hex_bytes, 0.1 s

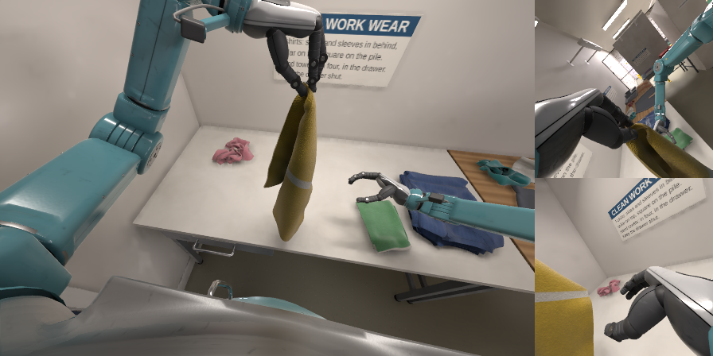R 291 468 345, -94 33 -2, -3 -4 100, 60, tips 15 9 124, 21 84 125, 4 84 126. L 72 133 326, 42 91 -1, -91 42 2, 0, tips 19 -35 125, 22 -50 126, 5 -47 125. Base. Head 10 50. Camera 1533, 0 77 64, 100 0 0

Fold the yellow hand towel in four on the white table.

7DE80D81280F81980C6068008008008008008008008008008207D680D7FF83E886FFF800800800800800800800800800800800800800800
